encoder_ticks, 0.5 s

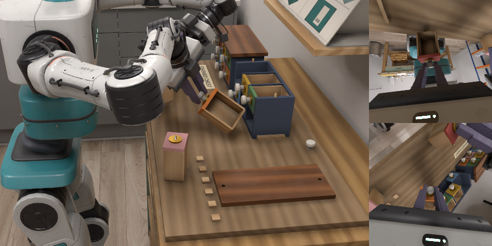R joints 107 55 -95 136 81 -61 133, 409 -87 155, 40 41 -82, 60 55 57, 23. L joints 85 34 -81 85 -40 108 -95, 326 101 173, -76 -30 -58, 37 -93 0, 24. Torso joints 389. Base. Camera 225 -1179 724, 11 85 -51, 99 -12 2
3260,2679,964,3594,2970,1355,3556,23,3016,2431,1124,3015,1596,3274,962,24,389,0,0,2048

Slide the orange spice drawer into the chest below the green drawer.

3274,2327,792,3608,2707,1139,3465,0,3017,2456,1127,3022,1598,3294,953,0,389,0,0,2048
